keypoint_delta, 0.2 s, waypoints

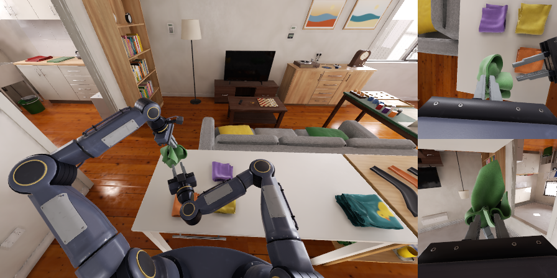R -146 530 405, -37 0 93, -93 1 -37, 27. L -165 459 478, 22 96 20, -2 21 -98, 7. Base. Camera 1595, 0 66 75, 100 0 0

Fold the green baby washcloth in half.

R500500503500500500500500500 L500500500499501496500499504 B500500500
